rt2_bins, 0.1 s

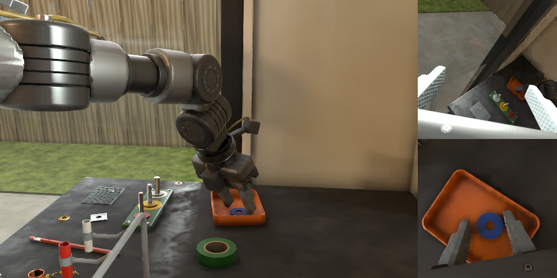R 797 -212 23, 45 12 -88, 26 -97 0, 44. L 507 173 379, 89 -18 -43, -7 -97 25, 110. Camera 338 -810 350, 53 81 -25, 84 -55 -1

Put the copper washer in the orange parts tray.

0 127 139 135 128 126 128 152 128 128 128 128 128 128 0
